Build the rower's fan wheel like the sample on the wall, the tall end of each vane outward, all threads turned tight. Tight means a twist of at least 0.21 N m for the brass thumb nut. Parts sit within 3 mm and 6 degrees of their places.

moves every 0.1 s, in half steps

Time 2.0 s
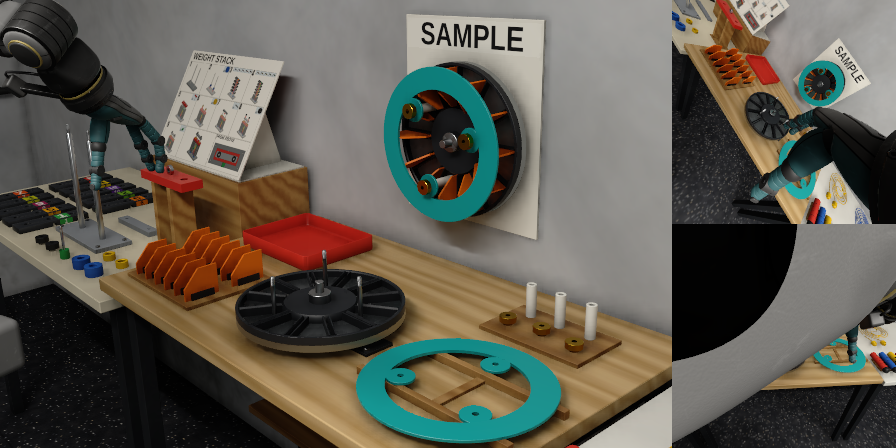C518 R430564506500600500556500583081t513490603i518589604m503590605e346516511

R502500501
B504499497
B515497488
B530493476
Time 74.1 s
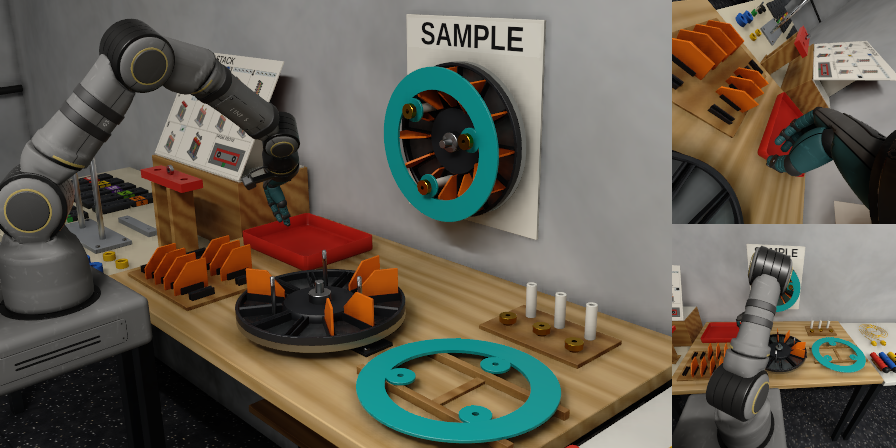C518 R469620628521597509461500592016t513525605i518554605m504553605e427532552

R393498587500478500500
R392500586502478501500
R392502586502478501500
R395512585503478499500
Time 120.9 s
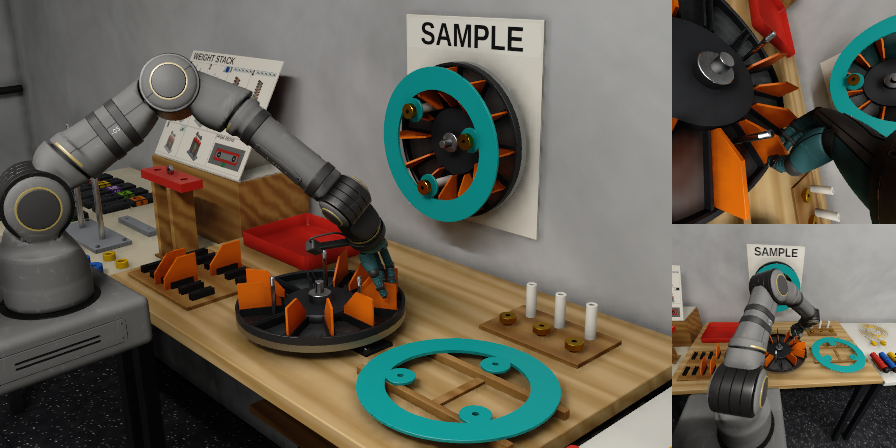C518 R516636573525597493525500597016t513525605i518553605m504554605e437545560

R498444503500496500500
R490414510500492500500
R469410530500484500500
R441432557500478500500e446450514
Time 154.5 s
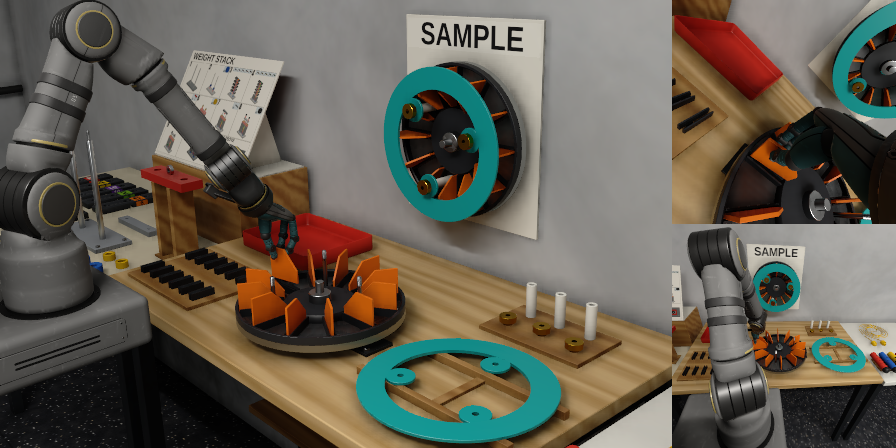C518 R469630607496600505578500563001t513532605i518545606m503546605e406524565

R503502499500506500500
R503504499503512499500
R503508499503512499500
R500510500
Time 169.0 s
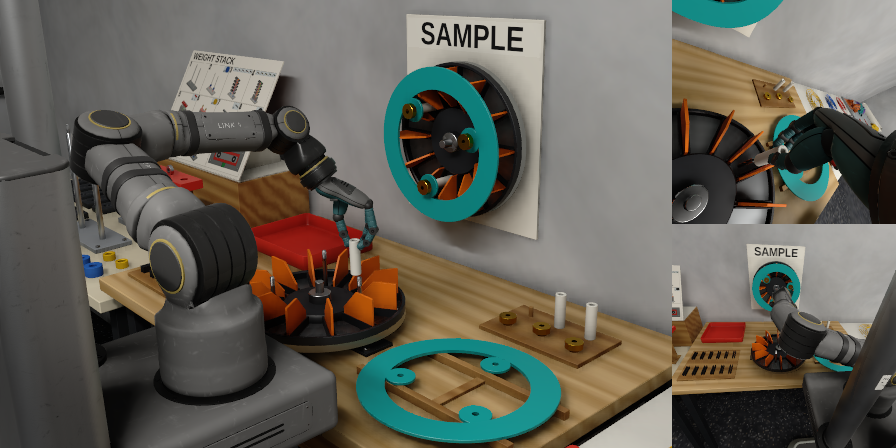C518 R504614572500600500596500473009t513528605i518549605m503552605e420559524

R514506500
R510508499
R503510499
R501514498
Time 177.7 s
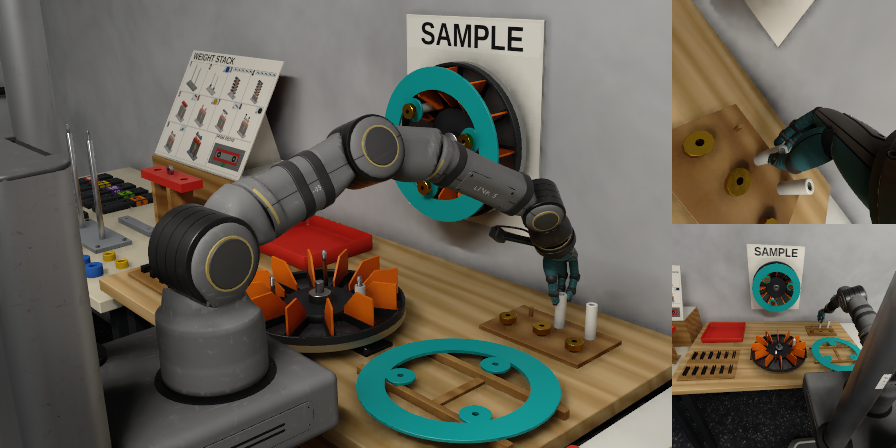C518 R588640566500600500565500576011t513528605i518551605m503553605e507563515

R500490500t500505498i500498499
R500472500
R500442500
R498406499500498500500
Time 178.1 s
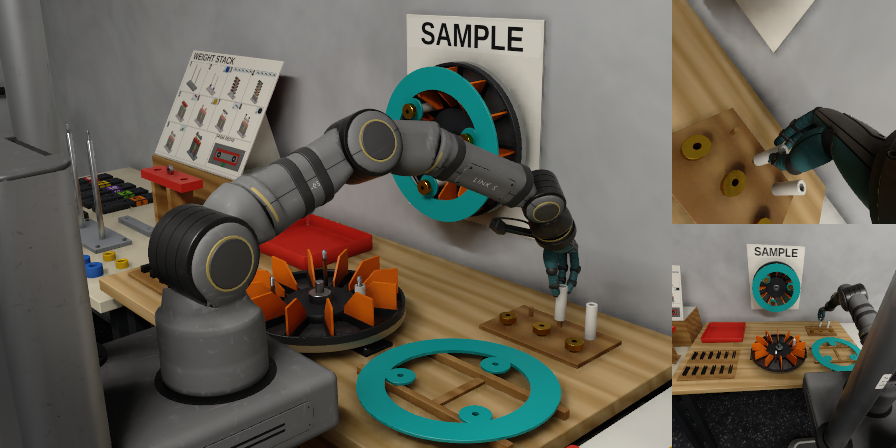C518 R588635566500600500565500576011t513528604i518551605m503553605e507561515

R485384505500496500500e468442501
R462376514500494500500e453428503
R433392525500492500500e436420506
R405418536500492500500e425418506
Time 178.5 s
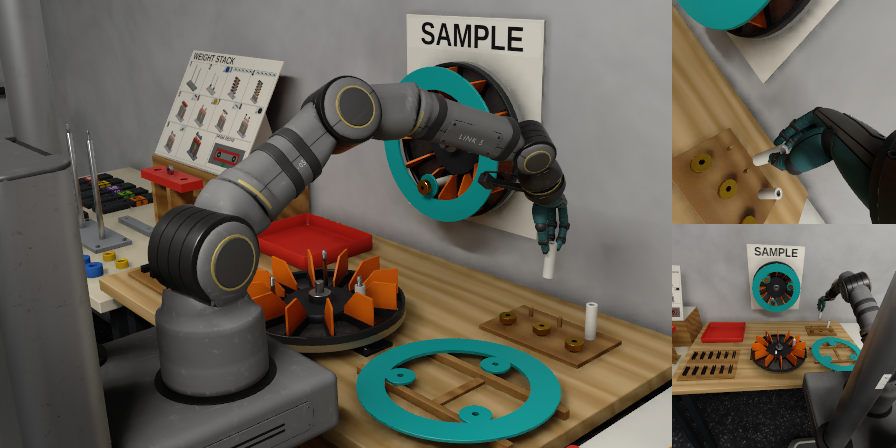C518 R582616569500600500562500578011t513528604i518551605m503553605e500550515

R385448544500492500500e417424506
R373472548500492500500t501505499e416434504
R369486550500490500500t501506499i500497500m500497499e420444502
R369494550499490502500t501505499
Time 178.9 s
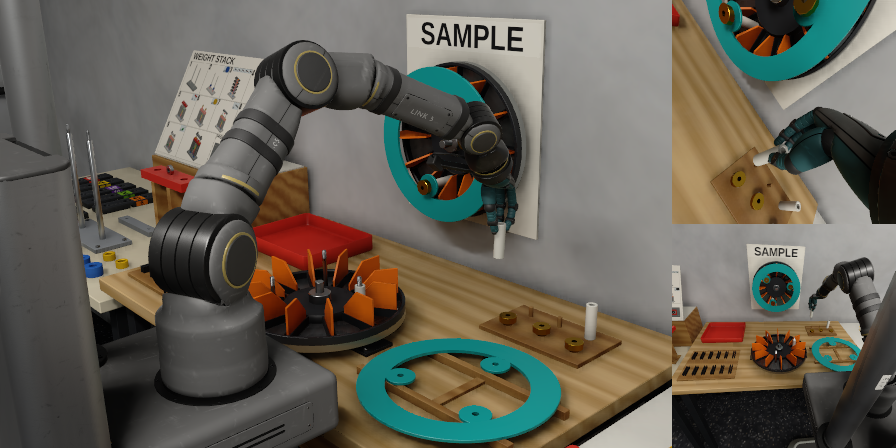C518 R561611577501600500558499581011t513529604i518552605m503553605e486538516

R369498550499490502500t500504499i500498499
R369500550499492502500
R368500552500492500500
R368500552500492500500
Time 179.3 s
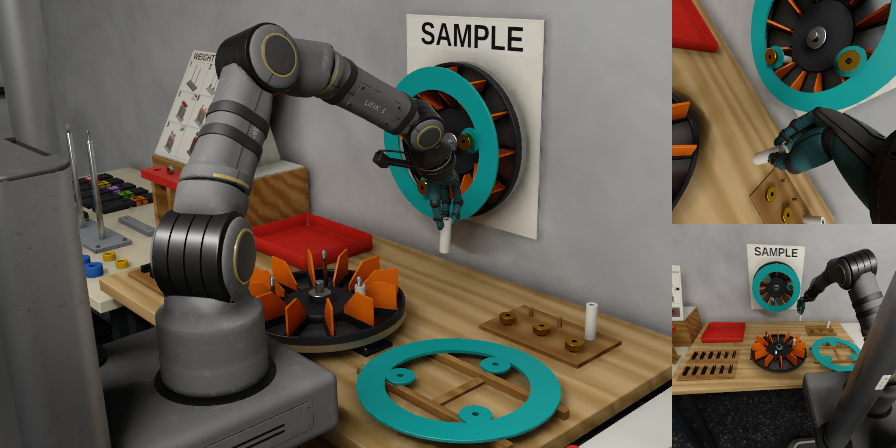C518 R540611585501600500554500584011t513529604i518551605m503552605e475532515

R368500552500490500500t500506499i499497500
R369500550499490502500t500506498m501496498
R369498550501490503500i499497499
R371498551501490503500i500497499
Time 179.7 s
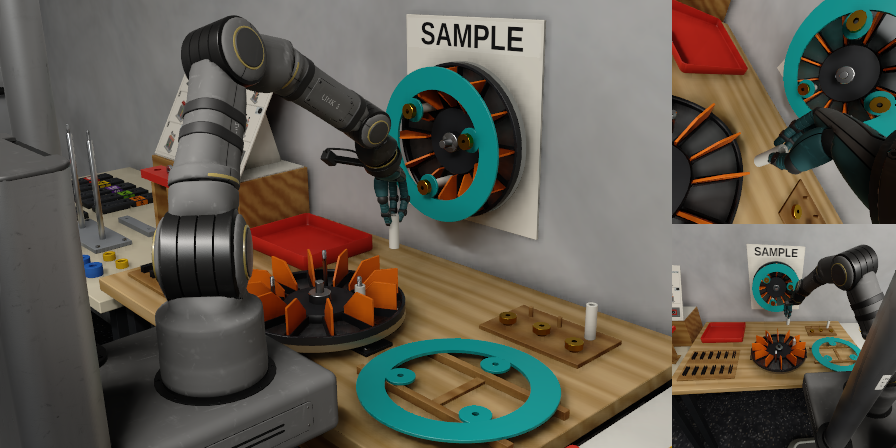C518 R518611594500600500550500587010t513529604i517551605m503552605e464530515

R371498551499490502500t499504499i500498499m500498499e431502507
R373498551500492500500i500499500e429508510
R381502546500492500500e431512510
R398504538500494500500t500505499
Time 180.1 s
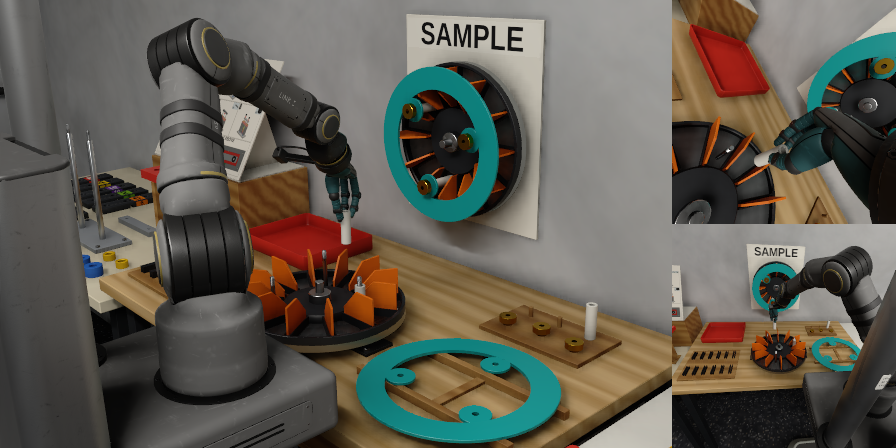C518 R497611602500600500546500589011t513528604i518551605m503553605e453530516

R426510528500494500500
R456516516
R481518507
hold
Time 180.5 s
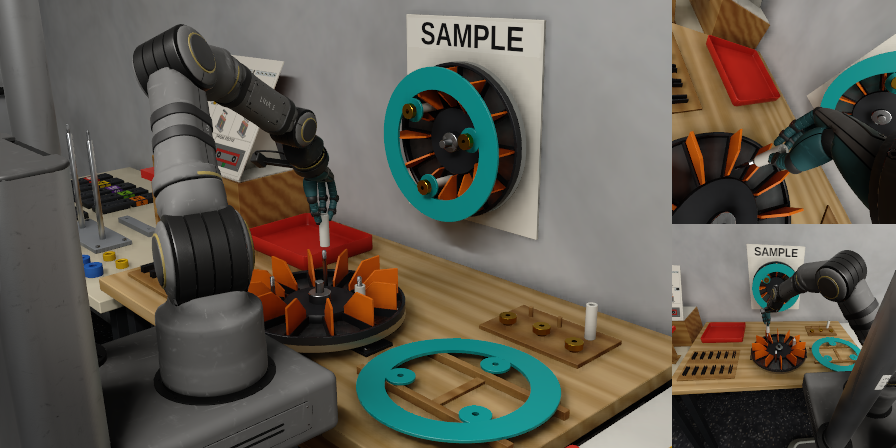C518 R489613605500600500544500590011t513529605i518551605m503553605e448532517

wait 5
R504498498
hold
hold
R503504499
R502508501
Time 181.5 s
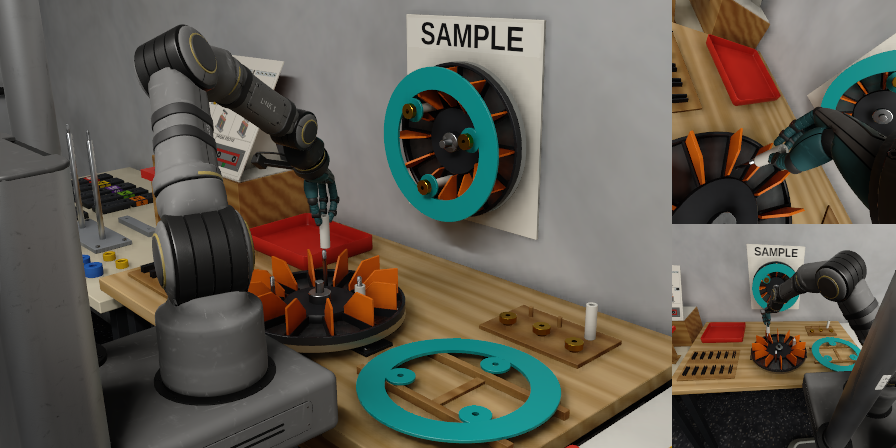C518 R490614605500600500544500590011t513529605i518551605m503553605e448532518

R500514500
R500516500
R501522498
R503530499
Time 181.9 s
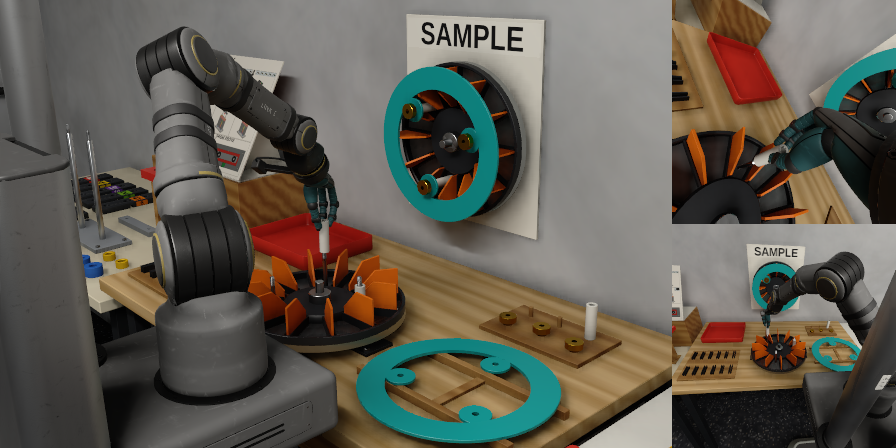C518 R489616605500600500544500590011t513529605i518551605m503553605e449533519

R504544498
R502556497
R502562497
R501564498
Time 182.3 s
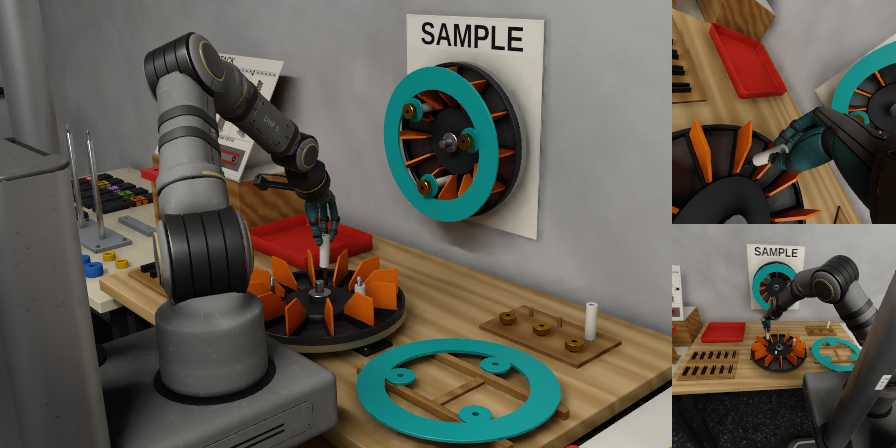C518 R489624605500600500544500590011t513529605i518551605m503553605e450535521

R503556499
R503546499
R504532498
R506522499i500497499m501497499
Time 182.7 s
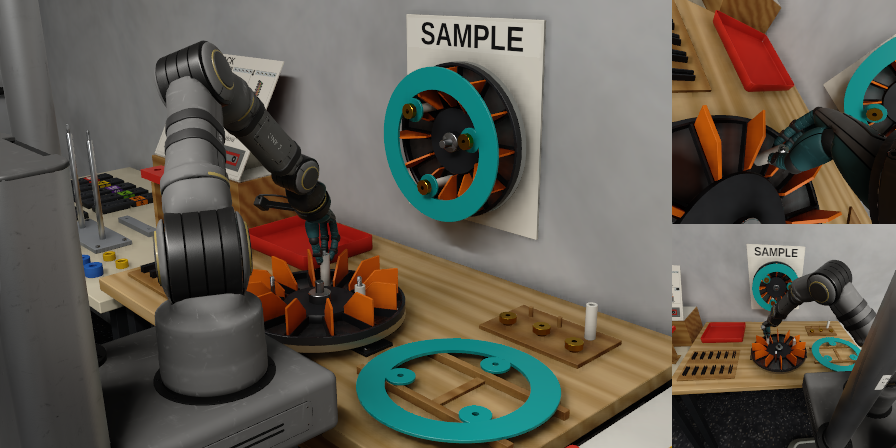C518 R489633605500600500544500590011t513528605i518551605m503552605e453538524

Rt500506498
Ri500496499
R503500499m500497499
hold
Rt499507498i499497499
hold
Rt499503499i500499499m500499499
Rt501500500i501500500m501500500
Rt500499500i500501500m500501500
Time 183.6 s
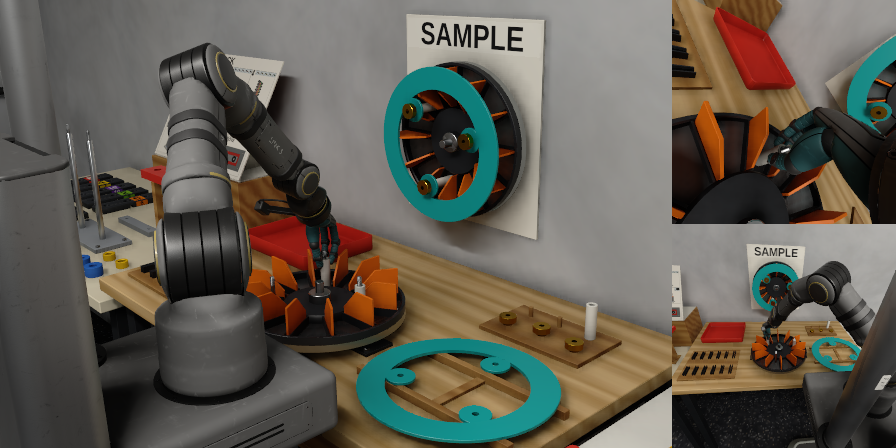C518 R490634605500600500544500590012t514527605i518551605m504552605e454539525

Rt500498500i500502500m500502500
Rt499498500i500502500m500503500
Rt500497500i500503500m500503500
Rt499492500i500508500m500507500
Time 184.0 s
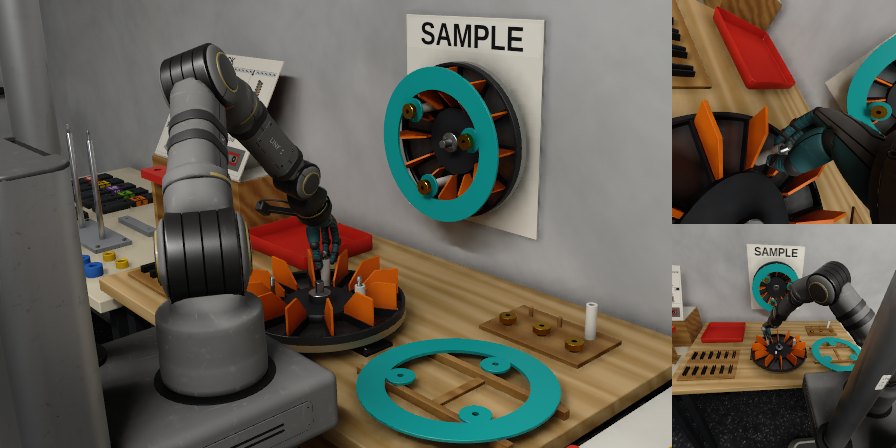C518 R490635605500600500544500590016t514525605i518553605m504554605e454539525

hold
hold
Rm499501501
hold
hold
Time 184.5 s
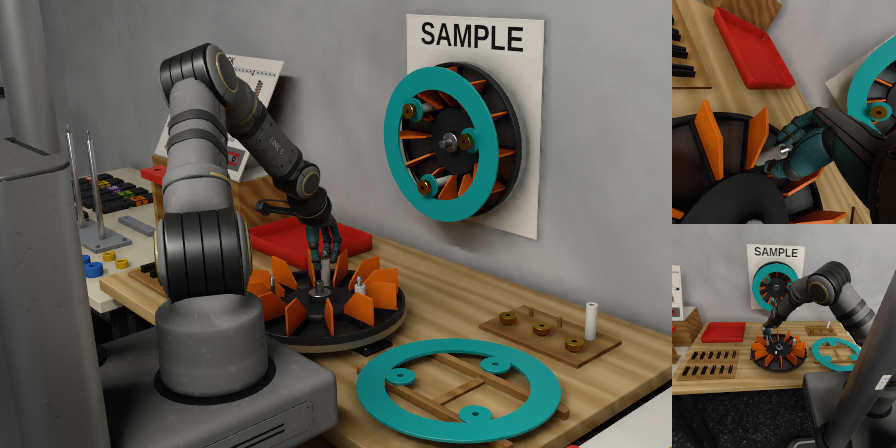C518 R490635605500600500544500590030t513518605i518561605m503560605e454539525

R501488498
R501472498
R508444496
R521416490500504500500
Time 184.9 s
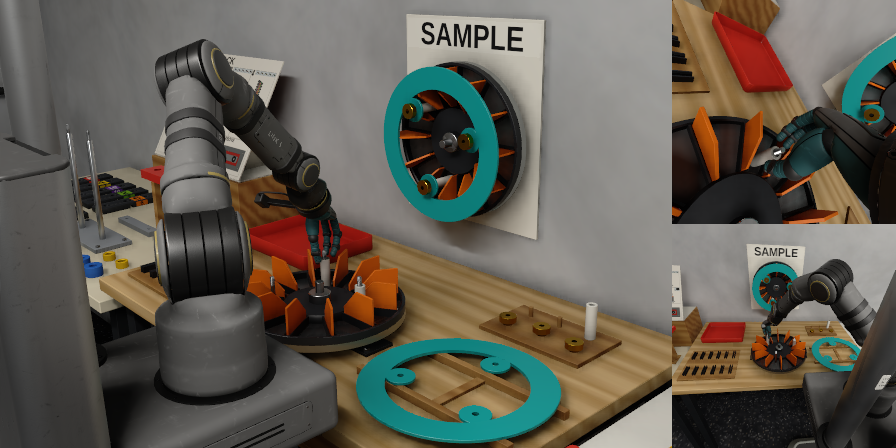C518 R490630605500600500544500590030t513518605i518561605m503560606e453537524

R546414478500508500500
R580438462500512500500
R608470449500516500500
R627490442500516500500
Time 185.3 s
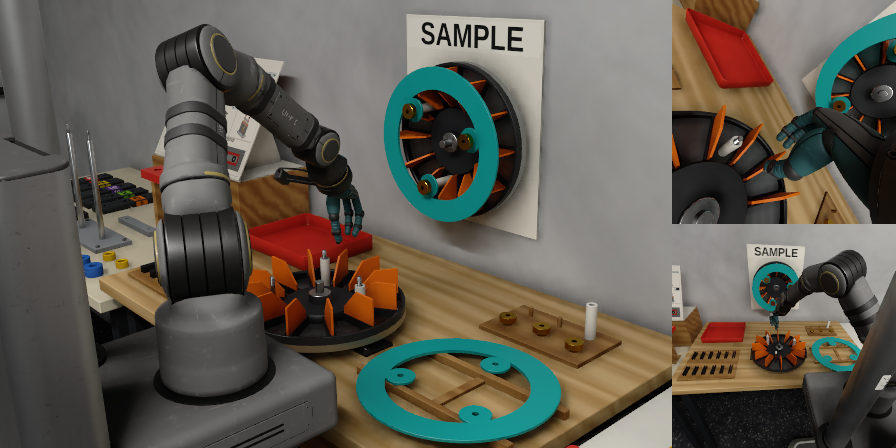C518 R502620599500600500550500587030t513518605i518561605m503560606e455532519

R631498440500516500500e559492491
R631500440500516500500
R630500437500516500500
R629500439500518500500
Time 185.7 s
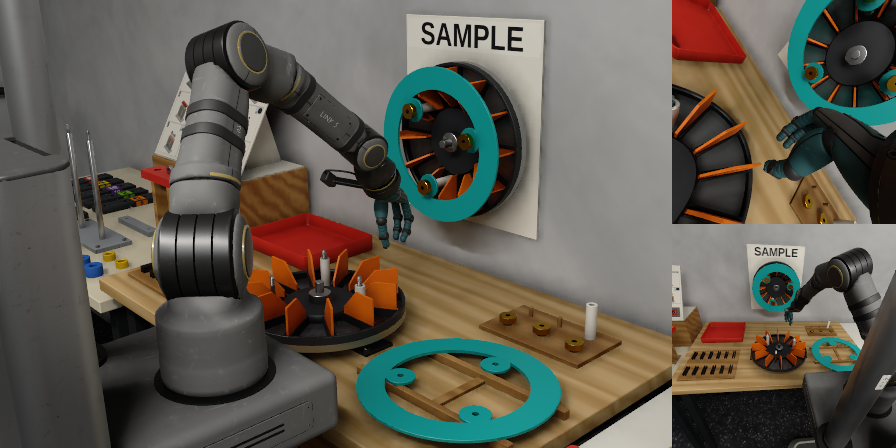C518 R523620589500600500557500582030t513518605i518561605m503560606e465531517

R629498439500518500500
R629500439500516500500
R629498439500516500500
R629500439500516500500
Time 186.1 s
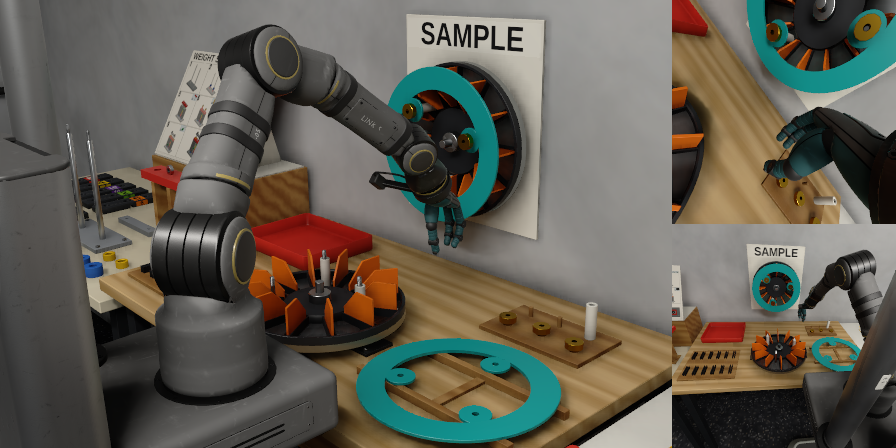C518 R545620579500600500565500576030t513518605i518561605m503560606e475533516

R629500439500516500500
R629500439500516500500
R629498439501516498500e561536502
R629498439501518498500
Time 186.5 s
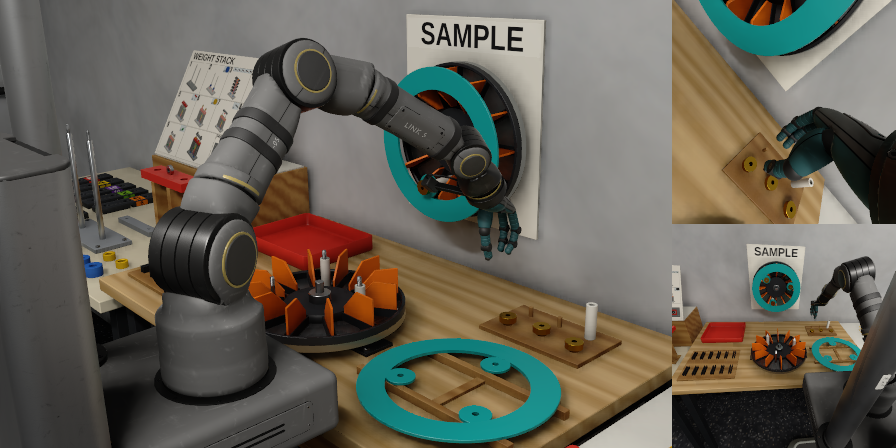C518 R566620569500600500572500570030t513518605i518561605m503560606e486537515

R629500439501518498500
R628502440500516500500
R625512441500516500500
R620526445500516500500
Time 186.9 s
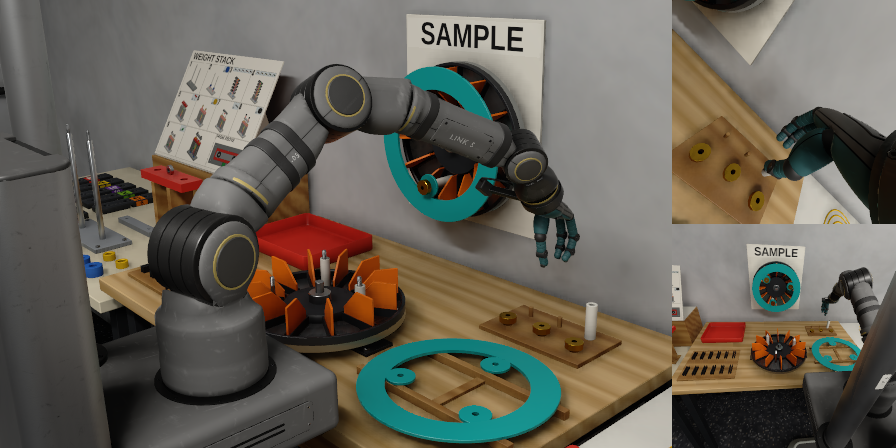C518 R586621560499600500578501563030t513518605i518561605m503560606e497546515

R600546453501516498500
R574560465501514498500
R542562480501510498500
R518550490
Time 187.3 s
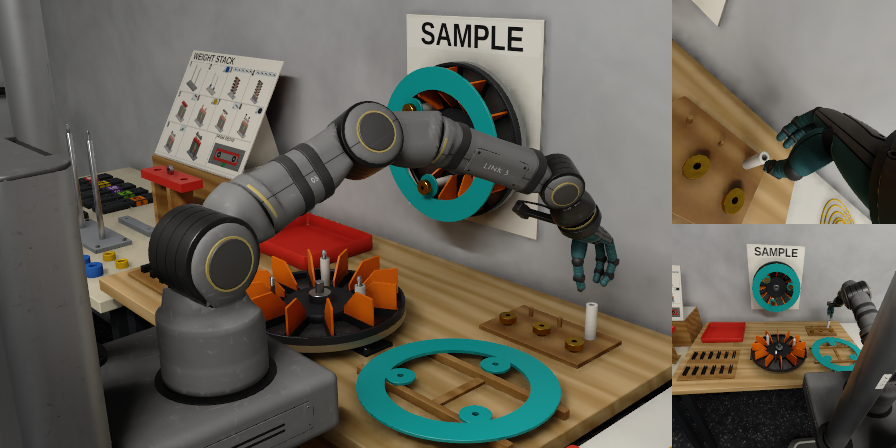C518 R598629554500600500582500557030t513518605i518561605m503560606e507558513

R505534496
hold
R501506498
hold
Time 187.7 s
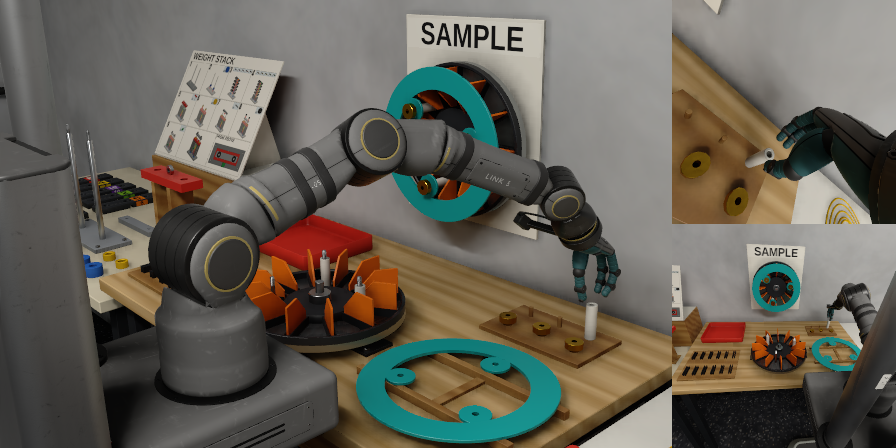C518 R598633554500600500583500556030t513518605i518561605m503560606e508561513

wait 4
R497498501
hold
hold
hold
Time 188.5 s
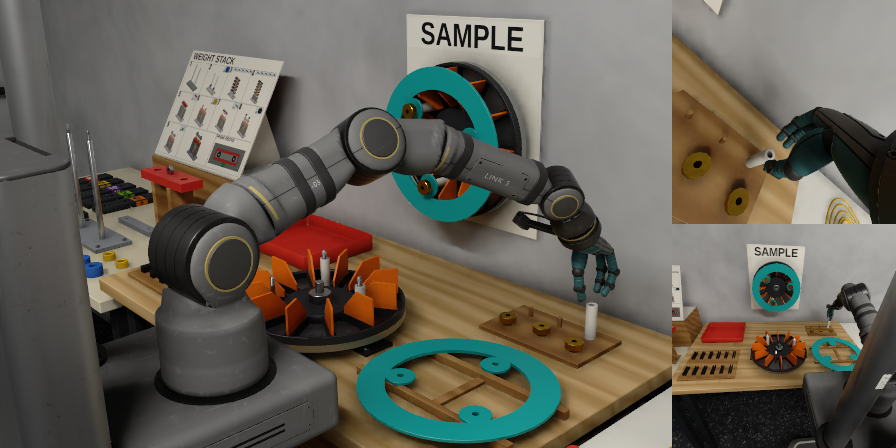C518 R598633554500600500583500556030t513518605i518561605m503560606e508560513

hold
R500508500
R499518502
R499528502
R500534500
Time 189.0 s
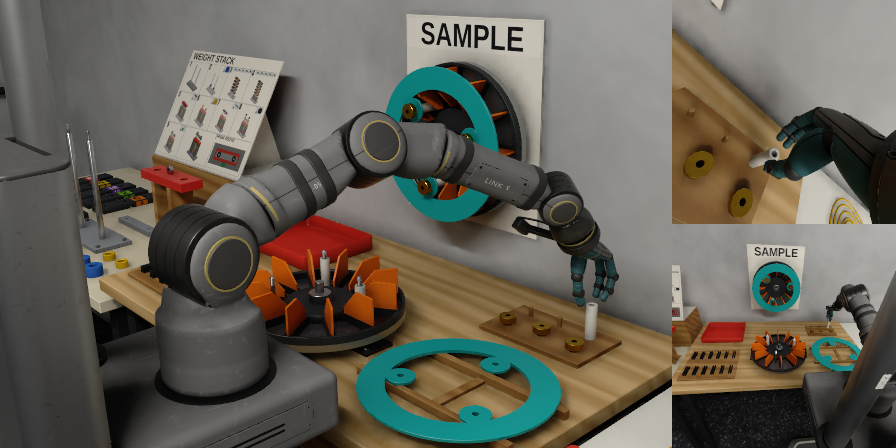C518 R598636555500600500583500556030t513518605i518561605m503560606e508562513

R500530500
R500522500
R500512500
hold
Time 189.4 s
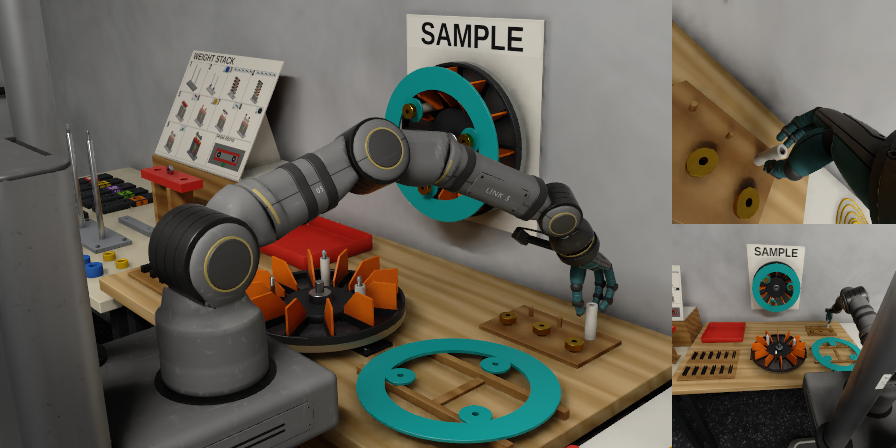C518 R598640555500600500583500556030t513518605i518561605m503560606e509564513

hold
hold
Rt500504500i500498500m500496500
Rt500506500i500496500m500494500
Rm500494500
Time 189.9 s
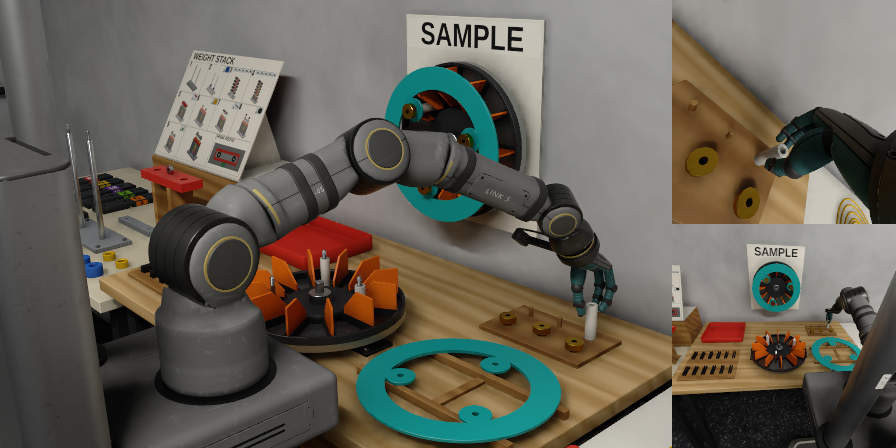C518 R598640555500600500583500556023t513522605i518558605m503556606e509564513

Rt500505500i500496501m500494500
Rt499504500i500496501m500494500
Rt499505500i500495500m500494500
Rt500505500i500493500m500494500
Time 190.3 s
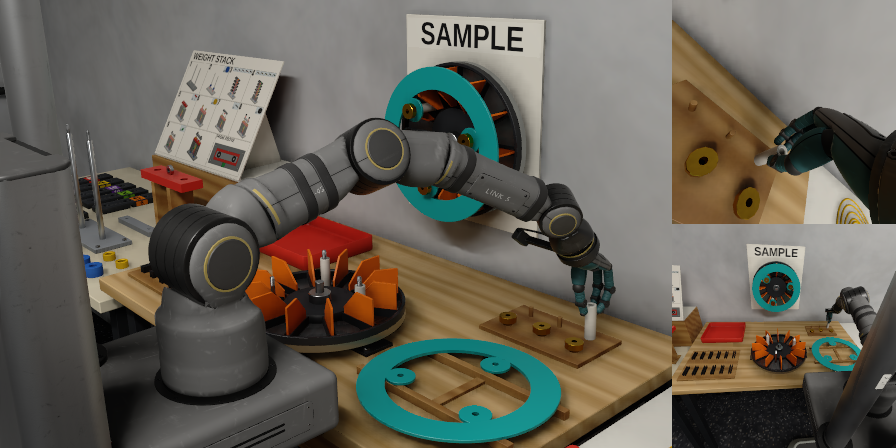C518 R598640555500600500583500556013t513526605i518553606m503550606e509564513

Rt500500499i500493499m500499499
Ri500493500
Rt500504499i499498499m501496498
Rt501510498i499497499m501495499
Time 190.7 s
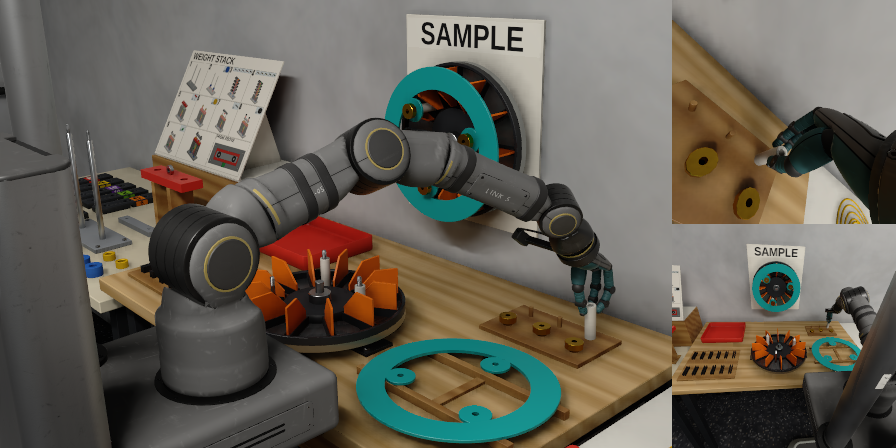C518 R598640555500600500583500556011t513525605i518548606m503549606e509564513

Rt501511498
Rt500508498
Re502496494
Re507492486
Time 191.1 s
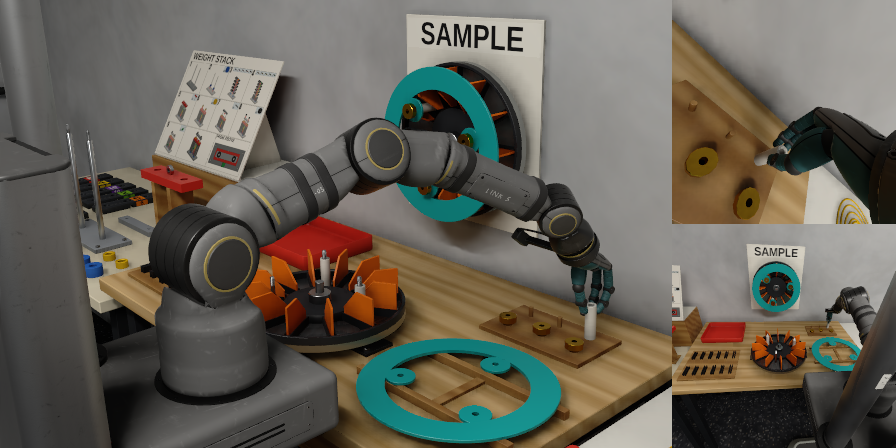C518 R598640555500600500583500556010t513526605i518549606m504550606e509564513

Re513490477
Ri500496498e517490470
Rt500508498e516490468
R500490500e514488471
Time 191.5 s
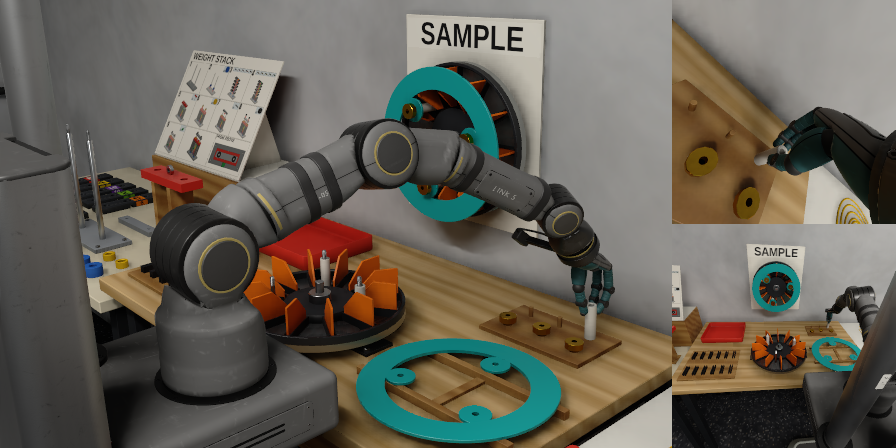C518 R598640555500600500583500556010t513526605i518549605m504550606e511562509

R500474500m500495498e504480476
R498444499e494468487
R497408501e484452492
R484384502e470434495
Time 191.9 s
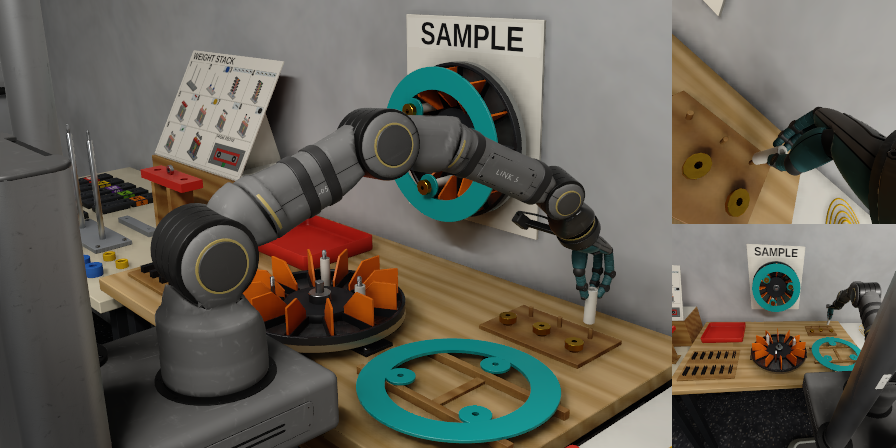C518 R598630555500600500583500556010t513526605i518549605m503550606e511558506

R461376505e453414495
R430390509t500509498e434400495
R400414513e418396497
R377444520e408404497
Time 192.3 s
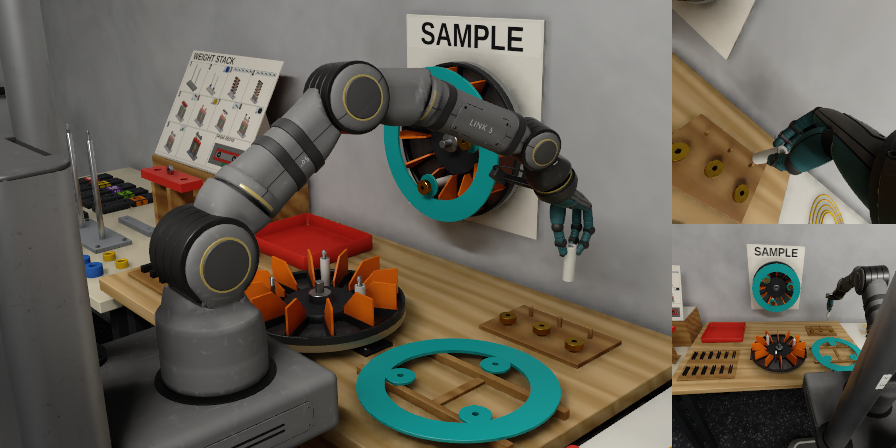C518 R586613556500600500583499556010t513527605i518549605m503550606e502543505

R364470521e404416497
R359488522e403430494
R357496521e405440495
R357500521e406450493
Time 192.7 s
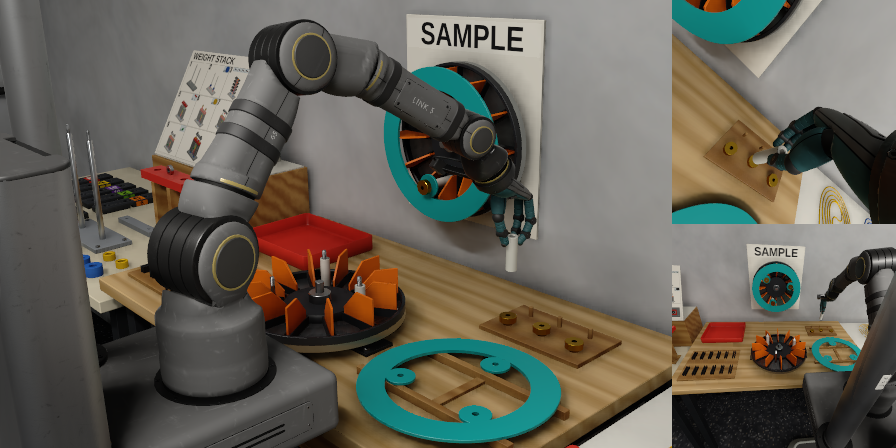C518 R563611560501600500583499556010t513527605i518549605m503550606e486530505

R357500521e406458493
R357500521e408466490
R357500521e408472487
R359500522e410476484
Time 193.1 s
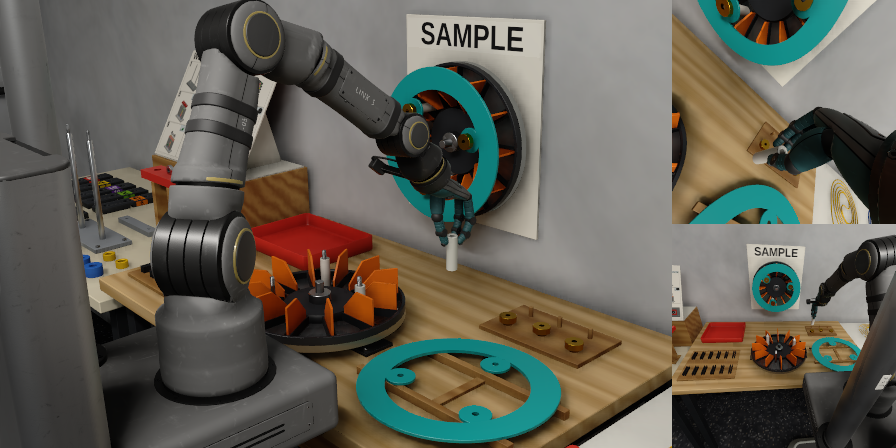C518 R540611563500600500583499556010t513527605i518549605m503550606e471523503

R359500522e413482483
R358498524e416486478
R356498523e420490476
R356498523e424494474
